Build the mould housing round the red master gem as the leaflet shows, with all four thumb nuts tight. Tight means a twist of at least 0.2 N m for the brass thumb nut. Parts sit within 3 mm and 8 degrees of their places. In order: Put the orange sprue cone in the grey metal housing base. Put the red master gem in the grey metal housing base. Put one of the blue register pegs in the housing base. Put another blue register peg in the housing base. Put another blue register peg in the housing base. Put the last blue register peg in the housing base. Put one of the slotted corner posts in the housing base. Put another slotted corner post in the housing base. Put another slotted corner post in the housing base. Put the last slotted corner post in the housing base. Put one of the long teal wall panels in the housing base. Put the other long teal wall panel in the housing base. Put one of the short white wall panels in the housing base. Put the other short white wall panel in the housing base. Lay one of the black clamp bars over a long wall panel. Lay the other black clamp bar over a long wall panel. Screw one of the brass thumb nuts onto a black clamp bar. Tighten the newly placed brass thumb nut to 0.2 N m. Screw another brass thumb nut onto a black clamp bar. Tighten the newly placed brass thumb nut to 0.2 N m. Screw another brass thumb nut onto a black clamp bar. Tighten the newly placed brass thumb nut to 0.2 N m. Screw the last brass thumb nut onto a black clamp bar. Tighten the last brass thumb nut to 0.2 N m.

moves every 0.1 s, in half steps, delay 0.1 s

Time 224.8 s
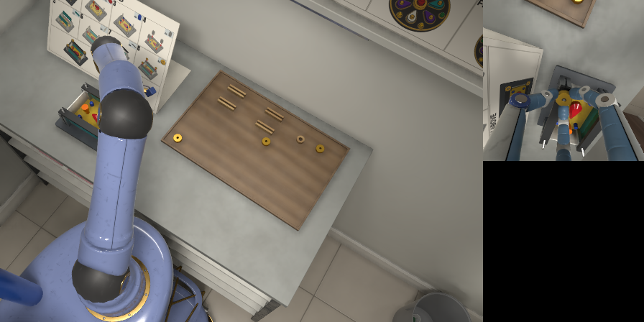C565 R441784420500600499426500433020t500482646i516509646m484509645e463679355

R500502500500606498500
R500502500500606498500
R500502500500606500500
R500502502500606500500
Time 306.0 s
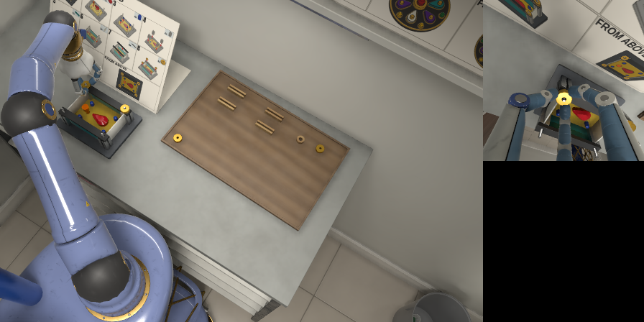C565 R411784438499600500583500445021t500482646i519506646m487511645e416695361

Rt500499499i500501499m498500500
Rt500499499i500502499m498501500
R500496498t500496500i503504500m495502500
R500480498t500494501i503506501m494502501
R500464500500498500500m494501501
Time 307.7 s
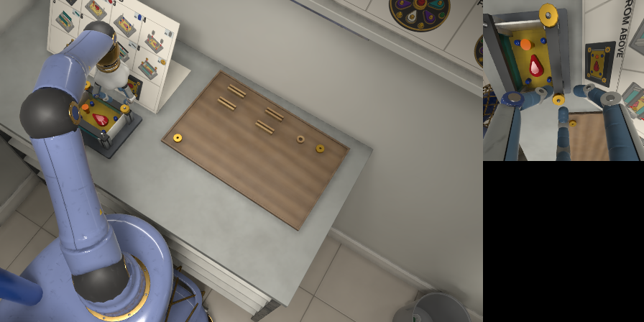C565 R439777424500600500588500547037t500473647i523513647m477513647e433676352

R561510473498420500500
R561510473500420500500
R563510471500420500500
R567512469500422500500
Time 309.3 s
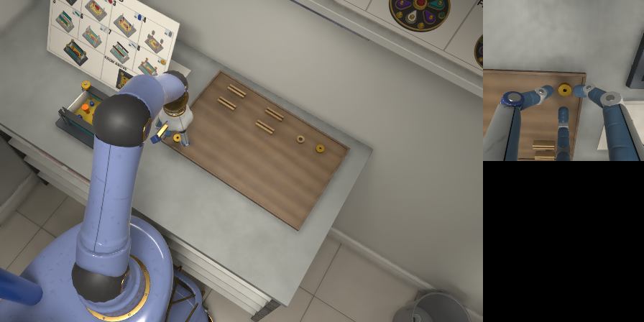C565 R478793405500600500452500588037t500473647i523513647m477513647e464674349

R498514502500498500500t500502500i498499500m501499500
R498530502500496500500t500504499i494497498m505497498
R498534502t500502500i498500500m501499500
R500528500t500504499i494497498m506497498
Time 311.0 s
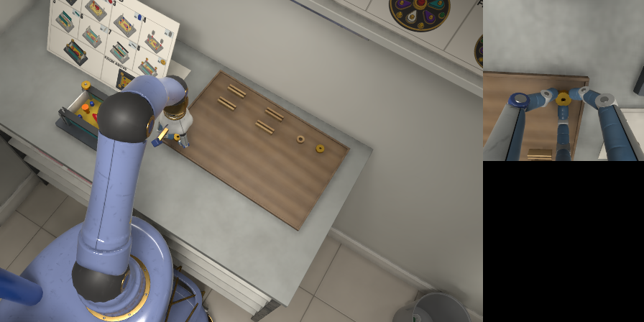C565 R478799405500600500451500587020t500482646i516509646m484508646e464676352

R494452499500492500500m520490488
R482454497500480500500t500515492
R470460496500468500500
R454470493500458500500
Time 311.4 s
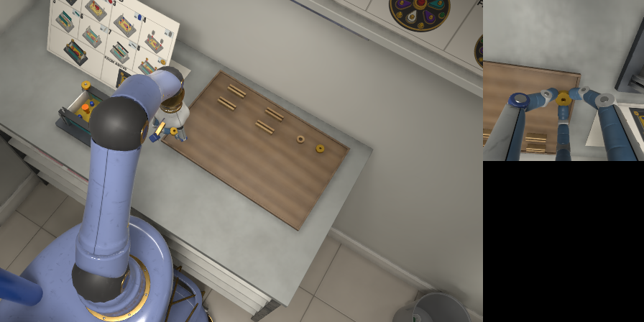C565 R475788405500600500441500581020t500482646i516509646m484509645e463671346

R441482491498448500500
R428488491498436500500
R422490493500424500500e477490491
R424488497500420500500
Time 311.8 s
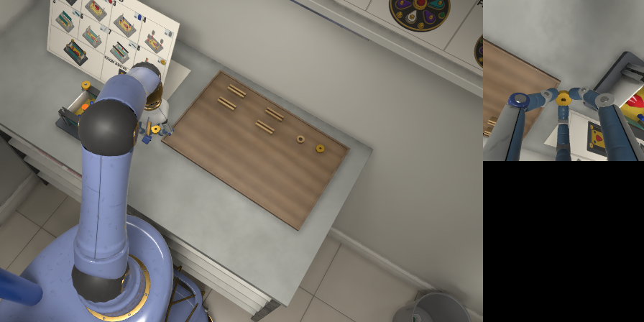C565 R463785403500600500416500554020t500482645i516509646m484509645e460668343

R427488499500420500500t500516492i480488487m521489487
R431490504500420500500
R434490506500420500500
R434490510500420502500
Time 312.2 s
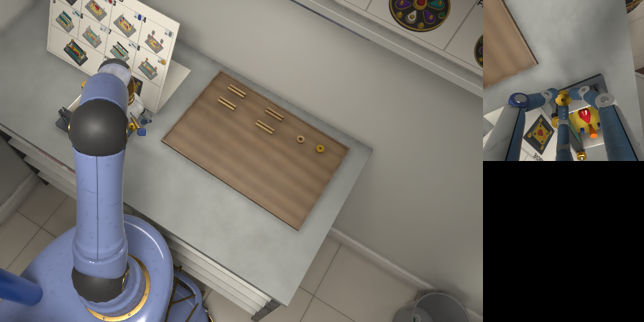C565 R447782404501600500400501495020t500482645i516509645m484509645e456667342

R435490513500420502500
R437488515500420500500
R435488515500420500500
R433490516500420500500
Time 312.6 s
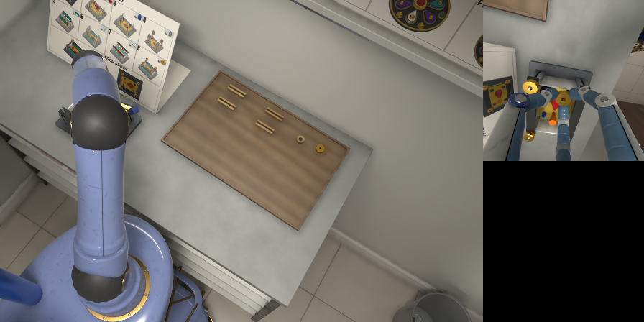C565 R431779407500600500427500432020t500482645i516509645m484509645e455669345

R433490516502420502500
R429488516502420502500
R425488517500422500500
R422488519500424500500
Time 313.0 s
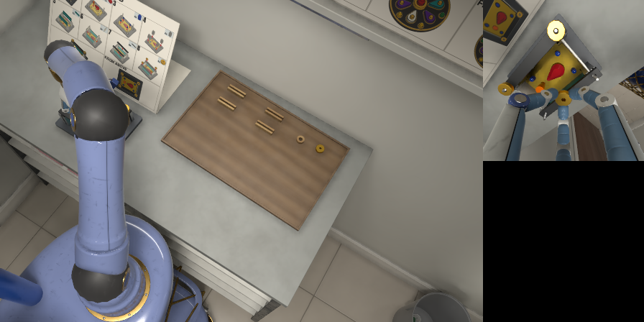C565 R416777411500600500481500402020t500482645i516509645m484509645e454674351

R425488517502432500500
R437494513502448500500
R452502511500464500500
R469514507500478502500
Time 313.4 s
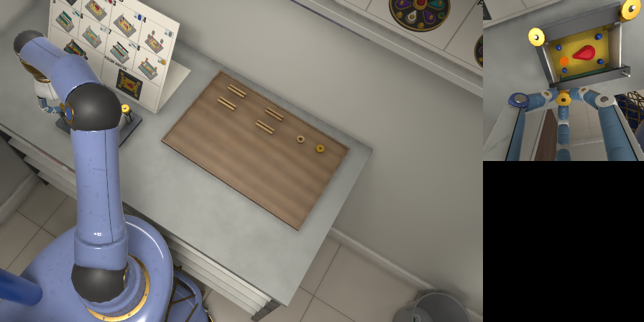C565 R401775415501600500527499404020t500482645i516509645m484509645e449680358

R485522504502488502500
R494516501
hold
hold
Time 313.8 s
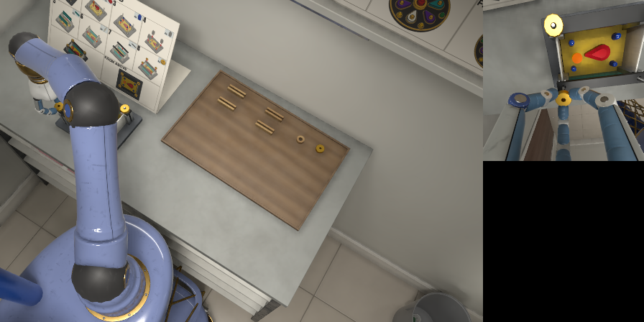C565 R397779416500600500535500406020t500482645i516509645m484509645e447684361

hold
hold
R503504505500492500500
R505508507498484498500
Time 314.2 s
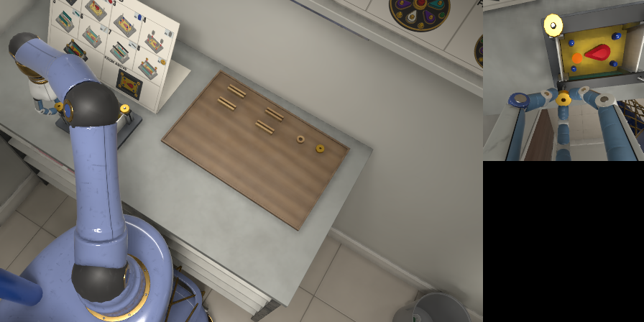C565 R397779416500600500535500406020t500482645i516509645m484509645e447684361

R503510505498488498500
R502512502500494500500
R502514500
R502518500500502500500
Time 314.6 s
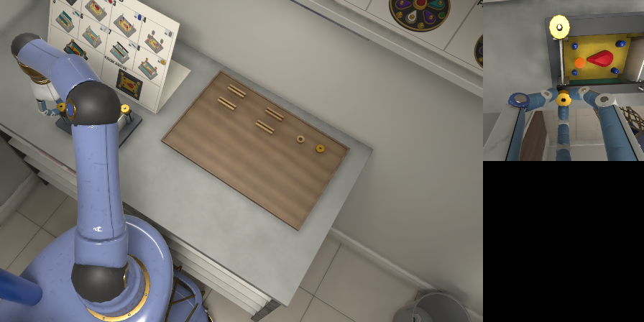C565 R398781417501600499542499409020t500482645i516509645m484509645e447686363

R500512500500522500500
R500504500500548500500
R502500502500576500500
R502500502500596498500
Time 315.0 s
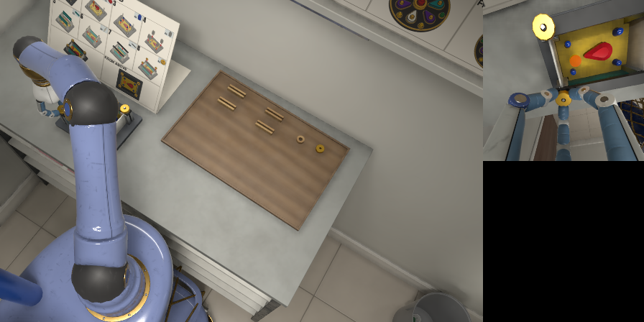C565 R398784417500600499518499402020t500482645i516509645m484509645e446686363

R502500500500604498500t500516492i480487487m522488487
R502500500500606500500
R502500502500606500500
R502500502500606498500e466488485
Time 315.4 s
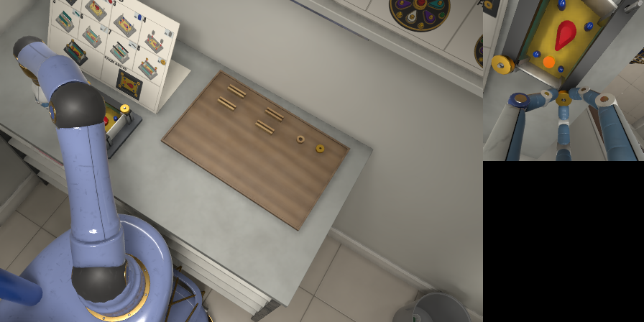C565 R398784417500600499443499418020t500482645i516509645m484510645e441683360

R502500500500606498500
R502500500500606498500
R502500500500606500500
R502500500500606500500
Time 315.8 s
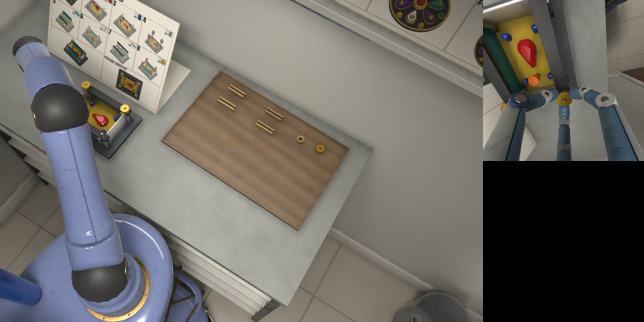C565 R398784417501600499401501485020t500482645i517509645m485510645e434681357

R502500500500606500500i478488487m520486487
R500500500500604498500
R500500500500604498500
R502500502500606500500
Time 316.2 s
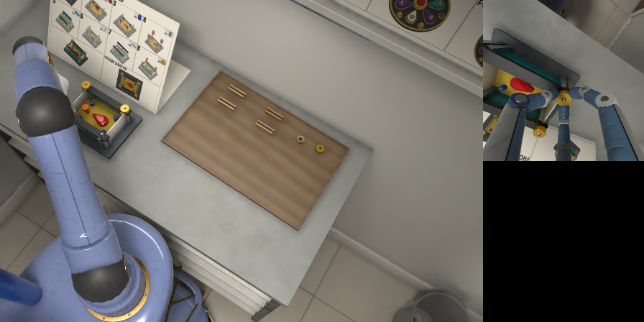C565 R398784417501600499421501561020t500482645i517509646m485509645e429680355

R502500502500606500500
R500500500500604500500i478489487m519488488
R500500500502606498500
R502500502502606498500
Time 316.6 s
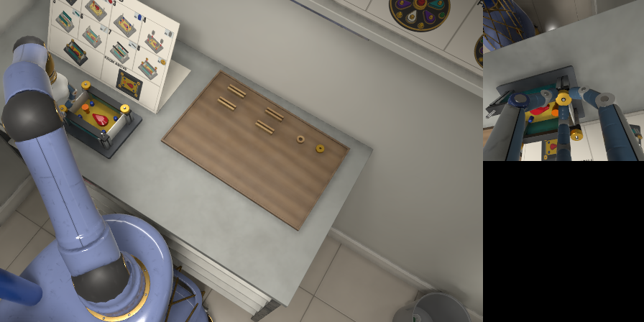C565 R398784417500600499490501599020t500482646i517508646m485509645e424680353

R502500502500604500500
R502500502500604500500
R502500502502606500500
R502500502502606498500e466508485
